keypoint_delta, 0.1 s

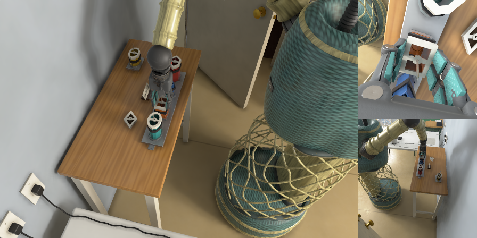R -58 877 744, 0 100 0, -97 0 22, 47. Base. Camera 1811, 1 80 60, 100 -1 0

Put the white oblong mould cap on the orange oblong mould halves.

R500500500510501498490501503 B500500500
